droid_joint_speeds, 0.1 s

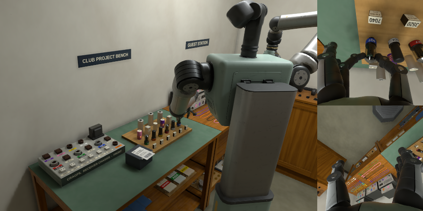R joints -9 137 24 121 -69 44 54, 416 -340 500, 0 0 -100, 0 100 0, 126, tips 0 -75 145, 23 74 147, 0 74 147, -23 74 147. L joints 40 -1 -39 56 3 -82 -18, 700 94 88, 32 27 -91, -66 75 -1, 21, tips 0 21 143, 23 -83 143, 0 -18 145, -23 -84 143. Torso joints 870. Base. Camera -843 501 845, 91 -14 -38, -14 -99 4

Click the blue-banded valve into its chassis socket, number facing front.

[0.00, 0.00, 0.00, 0.00, 0.00, 0.00, 0.00, 0.00, 0.000, 0.000, 0.000, 0.000, 0.000, 0.000, 0.000, 0.000, 0.000, 0.000, 0.000, 0.000, -0.02, 0.09, 0.07, 0.36, -0.04, -0.30, -0.05, 0.95, 0.000, 0.000, 0.000, 0.000, 0.000, 0.000, 0.000, 0.000, 0.000, 0.000, 0.000, 0.000, 0.000, 0.000, 0.000, 0.00]
